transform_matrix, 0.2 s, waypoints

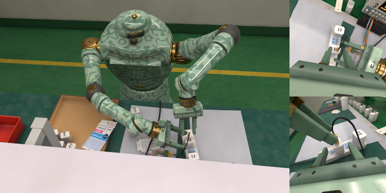R 669 268 818, 0 92 -40, 100 -1 -1, 65. L 660 283 869, 47 10 -88, 21 -98 0, 36. Camera 1291 221 1776, -66 -12 -74, -12 99 -4
right matrix: 0.010 1.000 0.002 0.669 0.403 -0.006 0.915 0.268 0.915 -0.008 -0.403 0.818; gripper: 0.065
left matrix: 0.858 0.215 0.466 0.660 0.187 -0.977 0.105 0.283 0.478 -0.003 -0.878 0.869; gripper: 0.036

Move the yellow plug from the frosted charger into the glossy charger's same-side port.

right matrix: 0.007 1.000 -0.002 0.667 0.400 -0.001 0.916 0.285 0.916 -0.007 -0.400 0.806; gripper: 0.062
left matrix: 0.860 0.218 0.461 0.664 0.196 -0.976 0.096 0.283 0.471 0.007 -0.882 0.853
